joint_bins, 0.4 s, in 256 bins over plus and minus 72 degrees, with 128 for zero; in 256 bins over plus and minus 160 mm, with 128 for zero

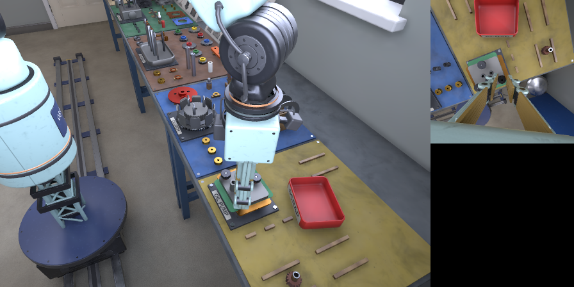R joints 51 44 96 0 40 -23, 541 -638 89, 0 0 -100, -47 -88 0, 28. Torso joints 152. Camera 344 -944 584, 29 66 -69, 92 -40 0

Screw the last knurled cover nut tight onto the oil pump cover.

128 128 129 128 127 190 29 128
